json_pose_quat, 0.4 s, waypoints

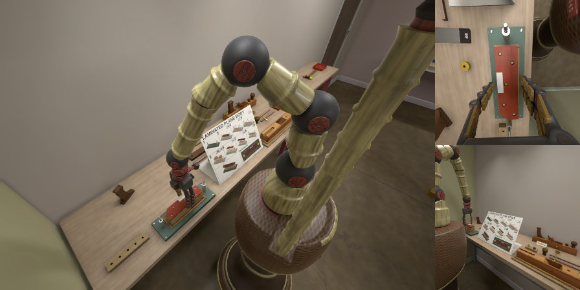R 418 158 100, 1 -1 -100, -98 20 -1, 65. Base. Camera 50 516 914, 36 -63 -69, -86 -51 2
{"arm": {"position": [0.418, 0.158, 0.100], "rotation": [0.001, 0.631, -0.776, 0.006], "gripper": 0.065}, "base": [0.000, 0.000, 0.000]}

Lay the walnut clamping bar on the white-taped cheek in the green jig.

{"arm": {"position": [0.457, 0.128, 0.154], "gripper": 0.054}}
